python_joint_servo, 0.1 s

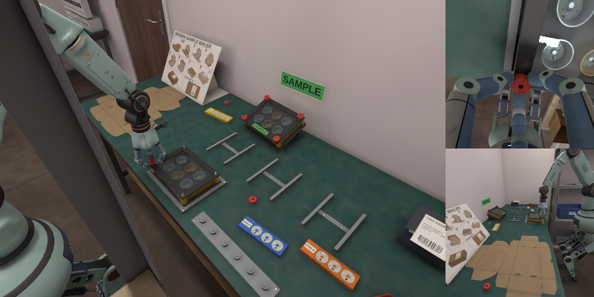R joints -9 22 120 -3 28 122, 389 69 71, 0 0 -100, -34 -94 0, 20, tips 0 -17 146, 16 10 146, -16 8 146. Torso joints 227. Base. Camera 161 -619 694, 48 59 -65, 75 -66 -4
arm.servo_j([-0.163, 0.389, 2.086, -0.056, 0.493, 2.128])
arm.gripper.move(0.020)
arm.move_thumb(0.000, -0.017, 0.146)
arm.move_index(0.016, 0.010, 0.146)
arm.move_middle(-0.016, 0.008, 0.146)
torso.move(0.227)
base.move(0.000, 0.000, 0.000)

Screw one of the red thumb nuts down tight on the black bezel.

arm.servo_j([-0.164, 0.393, 2.078, -0.059, 0.499, 2.614])
arm.gripper.move(0.005)
arm.move_thumb(0.000, -0.010, 0.143)
arm.move_index(0.009, 0.006, 0.143)
arm.move_middle(-0.007, 0.004, 0.143)
